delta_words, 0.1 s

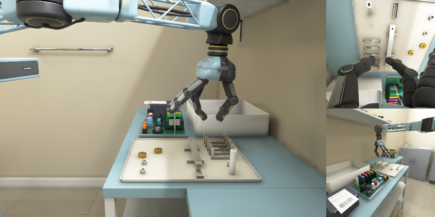R 150 181 813, -5 100 1, -100 -5 0, 26, tips 0 -26 176, 30 125 157, 0 23 178, -30 125 157. Camera 321, 0 20 98, 100 0 0

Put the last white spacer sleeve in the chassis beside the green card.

R right 13 down 6 near 50 tipaway 0 open 1t500499500i500500500m500500500r500500500
